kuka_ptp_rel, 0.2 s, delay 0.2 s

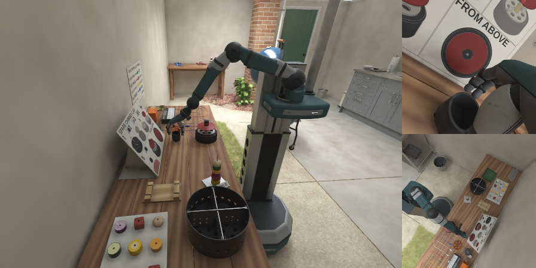R joints 101 63 87 -6 0, -49 -636 908, 0 0 -100, -19 -98 0, 72, tips 15 3 124, 24 90 125, 6 90 125. Torso joints 796. Base. Camera 1015 -522 1488, -87 4 -48, 4 100 2

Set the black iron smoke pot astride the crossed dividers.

PTP_REL {A1 0.04, A2 0.07, A3 -0.03, A4 -0.03, A5 -0.04}
GRIP(71.7)
